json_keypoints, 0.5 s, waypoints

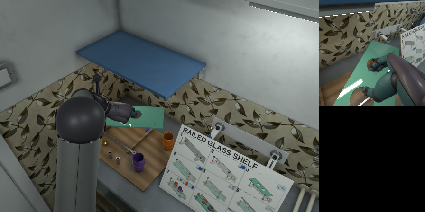R 530 268 1105, 38 30 -87, 57 -82 -3, 34, tips 17 21 124, 24 73 126, 5 67 125, -10 43 56, -22 42 51. Base. Camera 24 -288 1834, 59 44 -68, 60 -80 0
{"arm": {"points": [483.9, 231.8, 1210.1, 514.5, 289.9, 1106.0, 545.6, 245.2, 1104.5], "thumb": [16.7, 20.7, 124.4], "index": [23.6, 72.9, 125.6], "middle": [5.2, 67.3, 124.8], "ring": [-9.9, 43.2, 56.1], "little": [-21.9, 42.0, 50.8]}, "base": [0.0, 0.0, 0.000]}

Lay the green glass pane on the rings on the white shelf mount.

{"arm": {"points": [491.1, 63.8, 1283.7, 536.1, 107.9, 1179.5, 550.8, 70.0, 1177.8], "thumb": [21.5, 56.7, 111.3], "index": [21.6, 51.1, 119.6], "middle": [5.4, 55.2, 119.9], "ring": [-10.1, 43.0, 56.0], "little": [-21.5, 42.1, 50.7]}, "base": [0.0, 0.1, 0.000]}
